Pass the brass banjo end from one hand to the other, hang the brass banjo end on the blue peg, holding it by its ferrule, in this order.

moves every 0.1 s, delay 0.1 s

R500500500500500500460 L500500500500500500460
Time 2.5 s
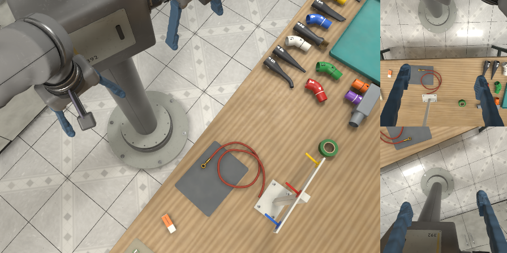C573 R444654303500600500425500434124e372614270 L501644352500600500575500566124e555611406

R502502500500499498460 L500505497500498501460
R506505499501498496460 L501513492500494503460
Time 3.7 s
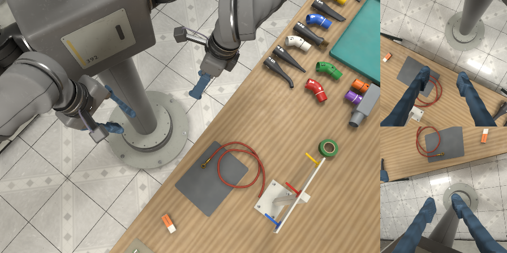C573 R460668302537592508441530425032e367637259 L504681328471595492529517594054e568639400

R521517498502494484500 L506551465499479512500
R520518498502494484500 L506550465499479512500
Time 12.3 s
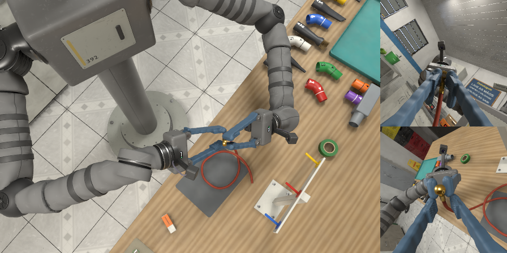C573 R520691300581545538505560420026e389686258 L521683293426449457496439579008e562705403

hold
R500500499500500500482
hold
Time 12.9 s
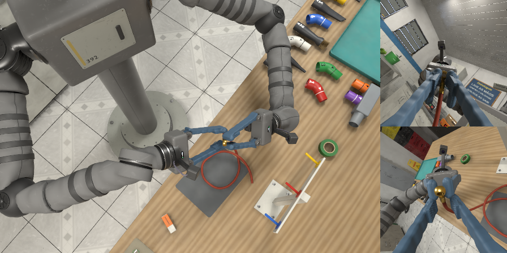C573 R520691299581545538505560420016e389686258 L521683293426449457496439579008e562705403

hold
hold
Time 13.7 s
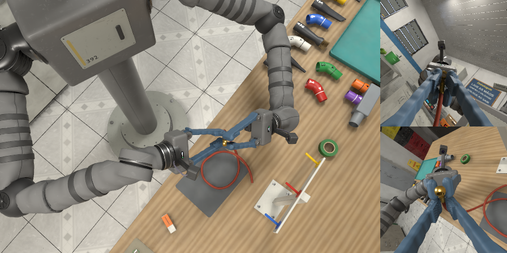C573 R520691299581545538505560420008e389686258 L521683293426449457496439579014e562705403

hold
L502499500
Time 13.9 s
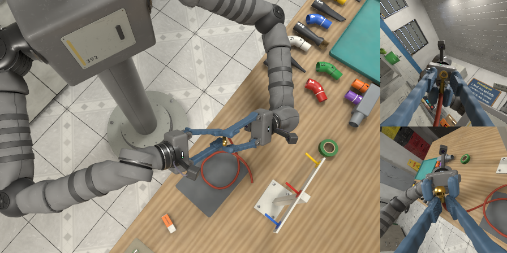C573 R520691299581545538505560420008e389686258 L521683293426449457496439579027e562705403

L507499500
R500501499499501501500 L515498501
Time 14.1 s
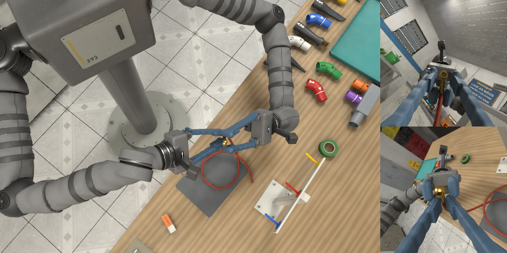C573 R520691299581545538505560420008e389686258 L521683293426449457496439579027e563705403

R502501496498502502500 L525497502
R504502491497504504500 L537494509
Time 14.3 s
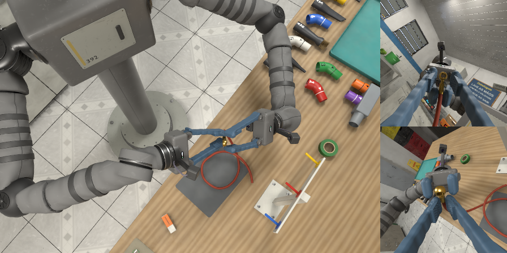C573 R520691299581545537504559420008e389685258 L524683293426449457496439579027e563704403

R507504485496506506500 L548490519
R509506479494509508500 L549489524
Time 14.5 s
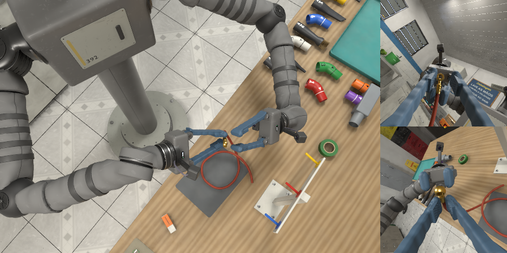C573 R521692297581548535501558418008e390683257 L531682295426449457496439579027e564702405

R512507472492512510500 L541489522
R514508467490515512500 L527493515
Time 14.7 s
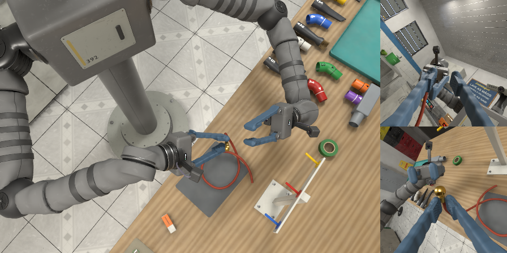C573 R523693294580553529494555417008e393679257 L539680299426449456496438579027e565700407

R514509464489516514500 L514496508
R514509463489516514500 L505499503500500500500
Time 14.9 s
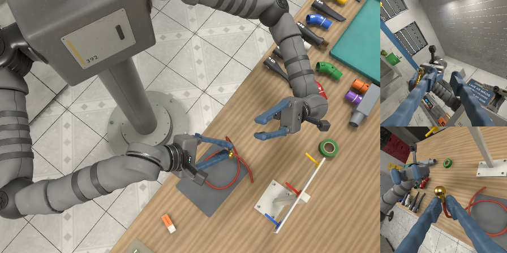C573 R525694288578560519483549415008e396673257 L544679301426449457496438579027e565699408

R514509463489516514500
R514508464489517514500
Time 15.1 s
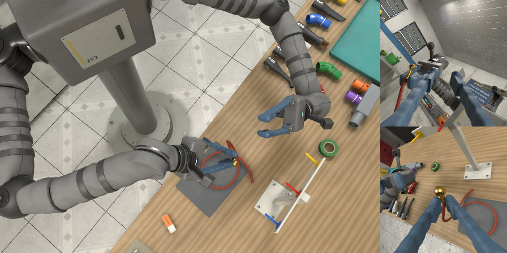C573 R528696282574567508471542414008e401667258 L544678302426449457496438579027e565699408

R514508464489517514500 L500500500
R514508464489517514500e537471515
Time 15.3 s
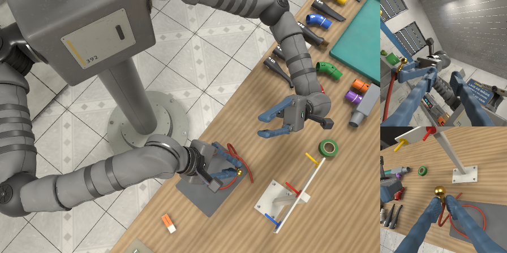C573 R530698276568573496460534415008e407661260 L544678302426449457496438579027e565699408

R514508464489516514500
R512507468490514513500
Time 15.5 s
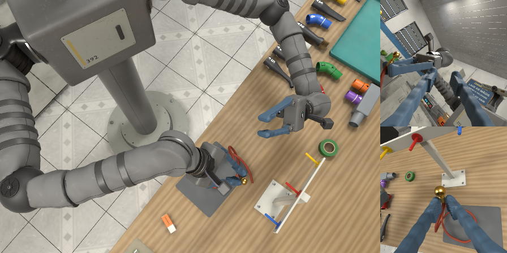C573 R533699269561578486449525418008e413657263 L544678302426449457496438579027e565699408

R509506475492511510500
R505504483495508506500
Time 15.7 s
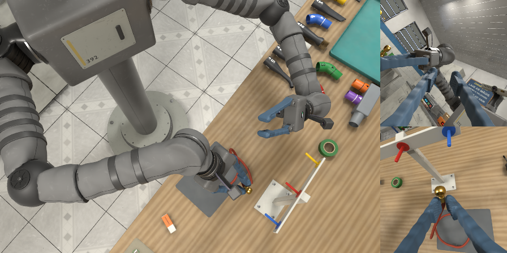C573 R535700264554581476441516421008e419653266 L544678302426449457496438579027e565699408

R503502491497504503500
hold
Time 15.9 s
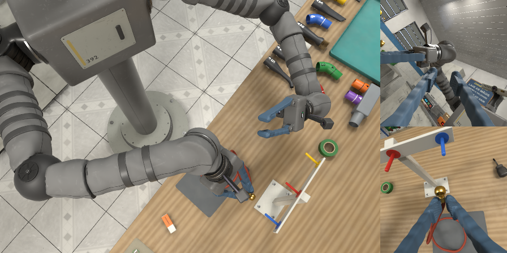C573 R536701261550582472437512423008e421652267 L544678302426449457496438579027e565699408

hold
hold
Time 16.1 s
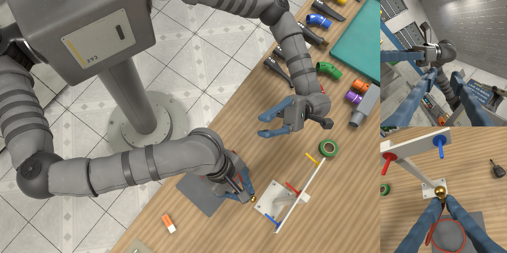C573 R536701261549582471437511423008e421652267 L544678302426449457496438579027e565699408

R502495496
R504490491501499501500
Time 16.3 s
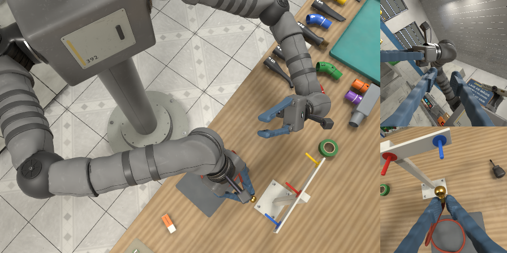C573 R536701260549582471437511423008e421652267 L544678302426449457496438579027e565699408

R507484483501498502500
R509481480502497503500
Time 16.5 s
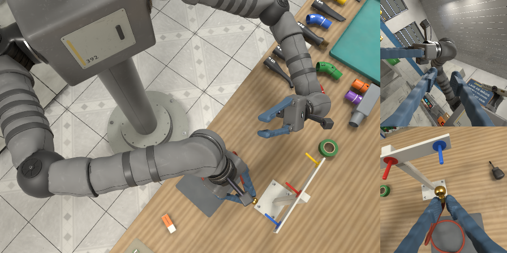C573 R537698258549583472437511423008e422650268 L544678302426449457496438579027e565699408

R510485481501497503500
R509491485501498502500
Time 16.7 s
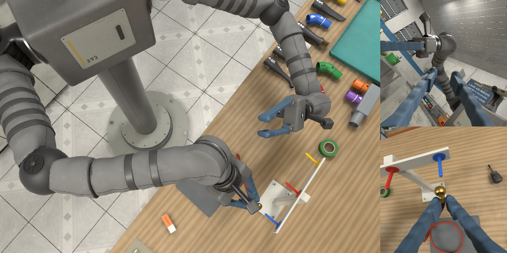C573 R539695254547584474439510422008e425649270 L544678302426449457496438579027e565699408

R509498489
R509501491
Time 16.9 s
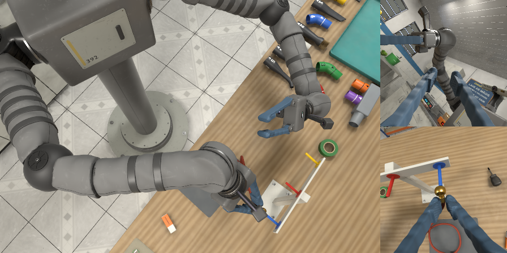C573 R540695252547585475439510421008e427649271 L544678302426449457496438579027e565699408

R509504493
R509504493
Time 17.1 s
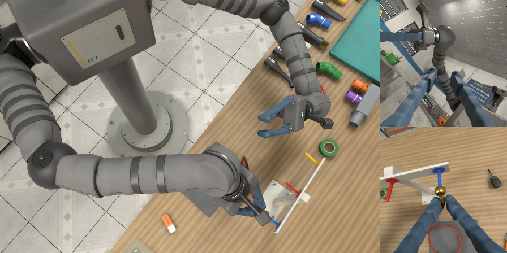C573 R542695251547585475439510421008e429649272 L544678302426449457496438579027e565699408

R509504493
R509504493
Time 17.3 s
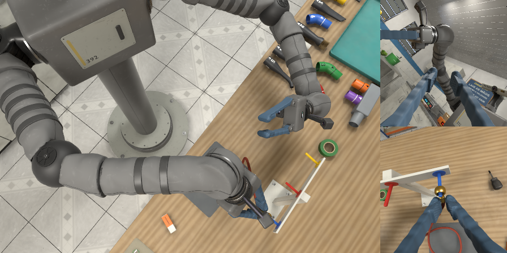C573 R544696250547585475439510421008e430650274 L544678302426449457496438579027e565699408

R509505492
R509505492
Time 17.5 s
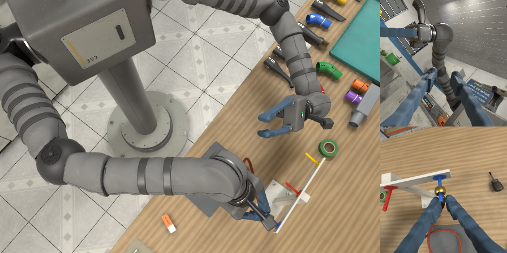C573 R545697249547585475439510421008e432651275 L544678302426449457496438579027e565699408

R508504494
R505503496
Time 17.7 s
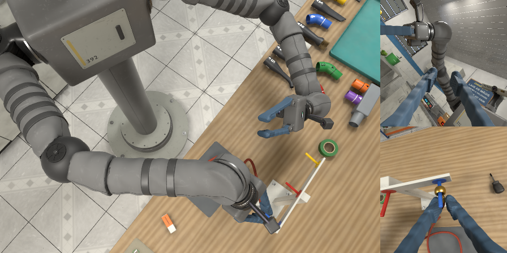C573 R547698247547585475439510421008e434651276 L544678302426449457496438579027e565699408

R503502498
hold
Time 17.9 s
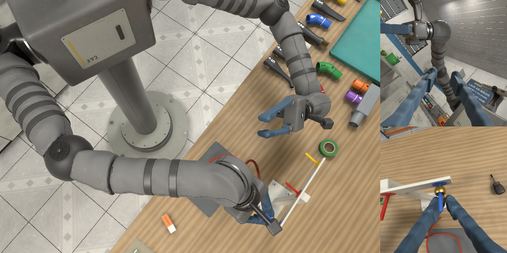C573 R547698247547585475439510421008e435652277 L544678302426449457496438579027e565699408

hold
hold
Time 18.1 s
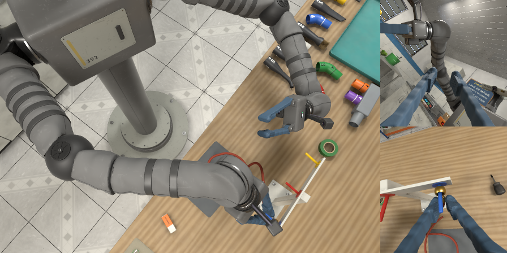C573 R547698247547585475439510421008e435652277 L544678302426449457496438579027e565699408

hold
hold
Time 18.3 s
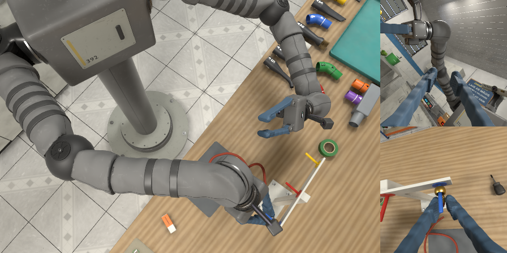C573 R547698247547584475439510421008e435652277 L544678302426449457496438579027e565699408

hold
hold
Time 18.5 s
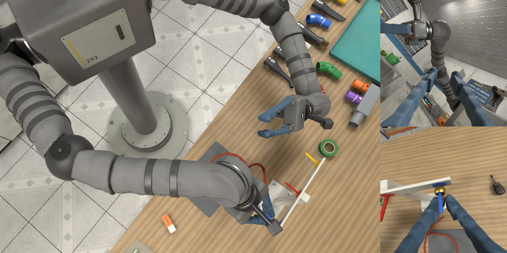C573 R547698247547584474439510421008e435652277 L544678302426449457496438579027e565699408

R500500500500499500525
hold
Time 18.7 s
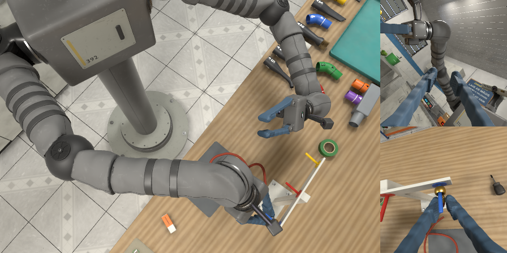C573 R547698247547584475439510421008e435652277 L544678302426449457496438579027e565699408

hold
hold
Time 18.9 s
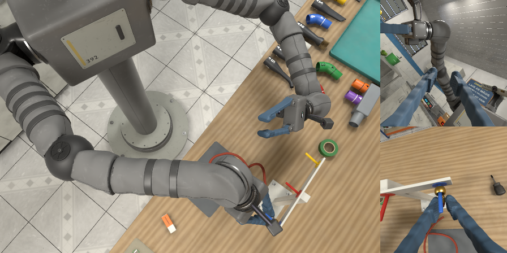C573 R547698247547584475440510421011e435652277 L544678302426449457496438579027e565699408

hold
hold
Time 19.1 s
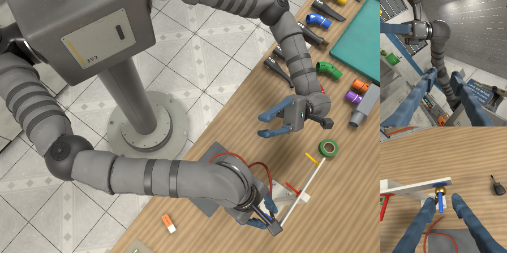C573 R547698247547584475440510421034e434652277 L544678302426449457496438579027e565699408

R499499501
R496498503
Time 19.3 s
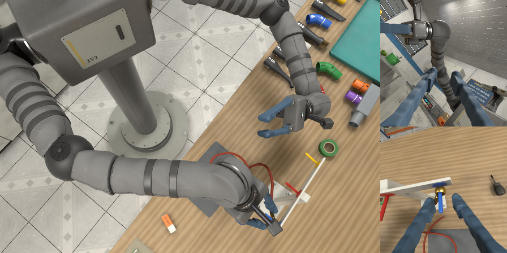C573 R547698247547584475440510421034e434652276 L544678302426449457496438579027e565699408

R491496507
R484492512
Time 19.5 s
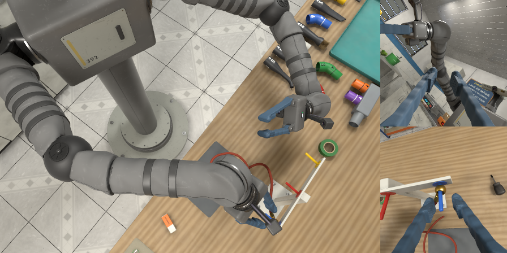C573 R546697248547584475440510421034e433651275 L544678302426449457496438579027e565699408

R477489517
R468484522e467488480
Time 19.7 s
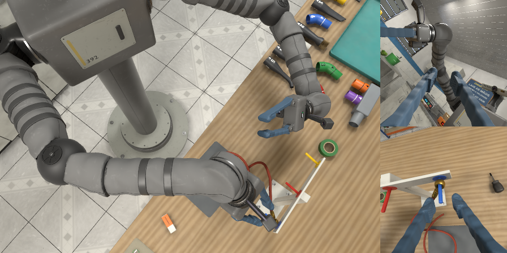C573 R543696250548584474440510421034e429649273 L544678302426449457496438579027e565699408

R462481526
R458477529
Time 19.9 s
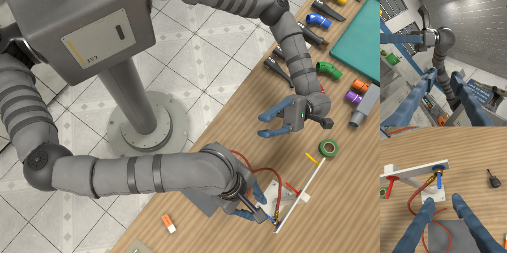C573 R537693254548584474440510421034e423647269 L544678302426449457496438579027e565699408

R459478528
R466483523
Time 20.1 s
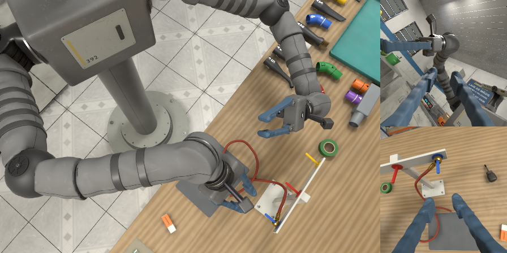C573 R530689259548584474440510421034e416644266 L544678302426449457496438579027e565699408

R476489516
R487494509
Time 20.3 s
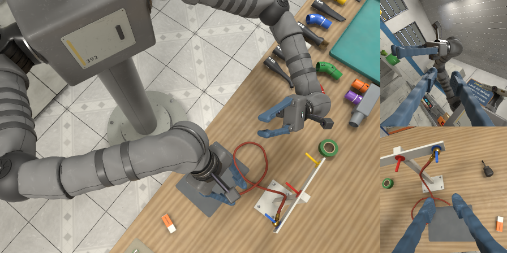C573 R525686262548584474440510421034e412642265 L544678302426449457496438579027e565699408

hold
hold
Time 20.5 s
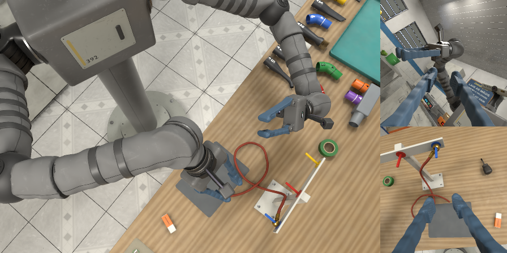C573 R523686263548584475440510421034e411641265 L544678302426449457496438579027e565699408

hold
hold
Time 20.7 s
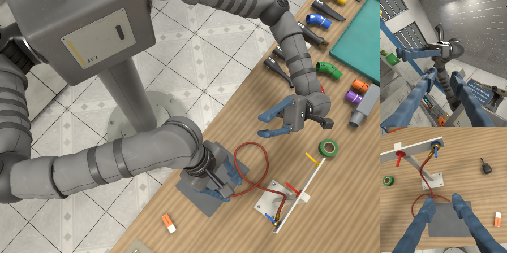C573 R523686263547584475440510421034e411641265 L544678302426449457496438579027e565699408

hold
hold
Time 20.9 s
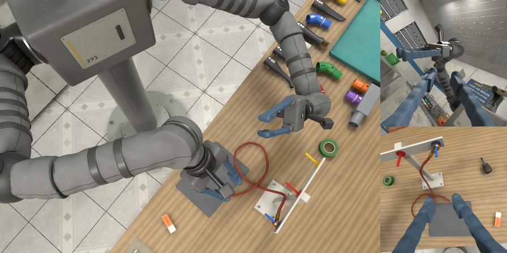C573 R523686263547584475440510421034e411641265 L544678302426449457496438579027e565699408

hold
hold
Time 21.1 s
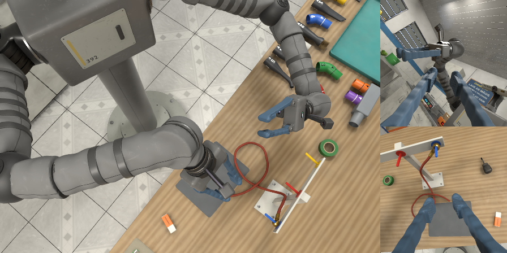C573 R523686263547584475440510421034e411641265 L544678302426449457496438579027e565699408

hold
